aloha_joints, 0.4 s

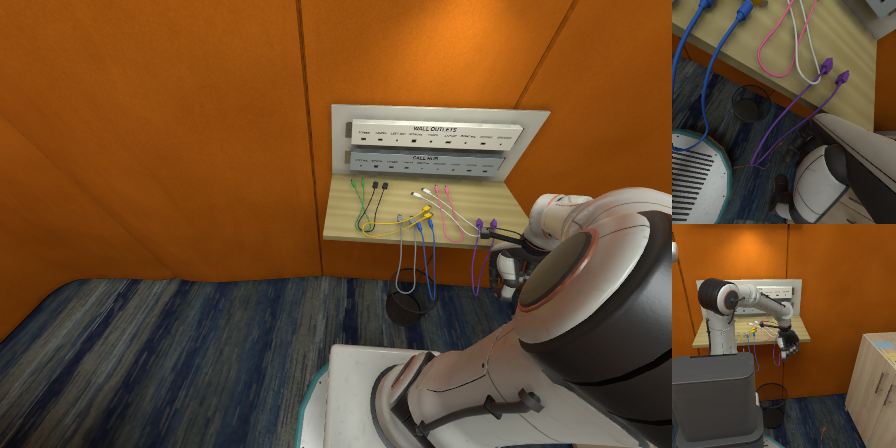R joints 41 -5 127 -22 55 -36, 326 -271 819, -51 0 -86, 81 -32 -49, 9, tips 25 44 155, 25 89 157, 9 61 105, -14 57 93, -30 56 85. Torso joints 352. Base. Camera 19 161 1418, 67 4 -74, 7 -100 0
[0.721, -0.084, 2.220, -0.379, 0.960, -0.630, 0.07, 0.025, 0.044, 0.155, 0.025, 0.089, 0.157, 0.009, 0.061, 0.105, -0.014, 0.057, 0.093, -0.030, 0.056, 0.085, 0.352, 0.000, 0.000, 0.000]

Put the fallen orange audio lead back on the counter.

[0.915, -0.044, 2.149, -0.222, 0.972, -0.985, 0.10, 0.025, 0.042, 0.155, 0.025, 0.091, 0.157, 0.009, 0.062, 0.105, -0.014, 0.057, 0.094, -0.029, 0.056, 0.084, 0.352, 0.000, 0.000, 0.000]
